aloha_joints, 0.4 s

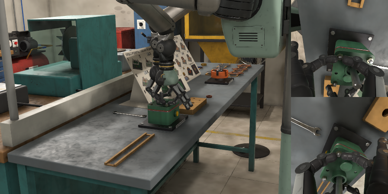R joints 92 26 -110 108 -71 -5 -40, 460 -105 94, 0 0 -100, -86 -51 0, 7, tips 0 -14 129, 23 88 140, 0 11 130, -23 88 141. L joints 100 5 -119 112 -60 -1 19, 389 -7 93, 1 0 -100, 100 7 1, 8, tips 0 15 129, 23 -92 137, 0 -11 130, -23 -92 138. Torso joints 832. Base. Camera -187 1353 511, 43 -87 -25, -90 -43 -4
[1.754, 0.080, -2.078, 1.955, -1.051, -0.018, 0.327, 0.06, 0.000, 0.015, 0.129, 0.023, -0.092, 0.137, 0.000, -0.011, 0.130, -0.023, -0.092, 0.138, 1.604, 0.461, -1.916, 1.892, -1.248, -0.082, -0.694, 0.06, 0.000, -0.014, 0.129, 0.023, 0.088, 0.140, 0.000, 0.011, 0.130, -0.023, 0.088, 0.141, 0.832, 0.000, 0.000, 0.000]

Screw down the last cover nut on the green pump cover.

[1.737, 0.086, -2.061, 1.949, -1.074, -0.023, 0.455, 0.05, 0.000, 0.014, 0.129, 0.023, -0.092, 0.137, 0.000, -0.011, 0.130, -0.023, -0.092, 0.138, 1.612, 0.459, -1.929, 1.892, -1.235, -0.076, -0.838, 0.05, 0.000, -0.014, 0.129, 0.023, 0.089, 0.140, 0.000, 0.011, 0.130, -0.023, 0.088, 0.140, 0.832, 0.000, 0.000, 0.000]
